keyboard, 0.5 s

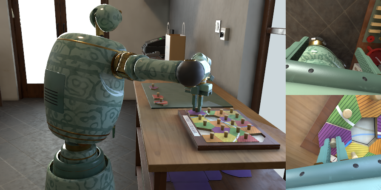R 253 394 1153, 0 100 0, 81 0 -59, 14. L -242 752 1620, 0 100 -1, 100 0 -8, 110. Base. Camera 1243, 0 28 96, 100 -2 0

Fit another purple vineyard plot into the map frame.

R> a2 f8 x14
